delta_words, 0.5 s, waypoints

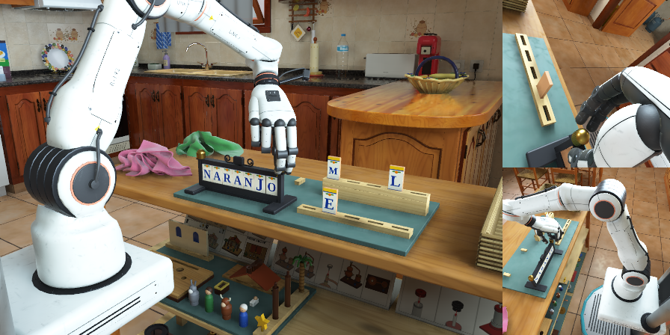R 70 298 1029, 0 100 1, 14 1 -99, 37, tips 21 37 177, 34 96 178, 9 96 178, -14 58 89, -31 56 83. Camera 425, 0 29 96, 100 1 0

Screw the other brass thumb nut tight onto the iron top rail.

R up 2 ccw 62 tipright 1 open 1t500500500i500500500m500500500r500499505l500500502
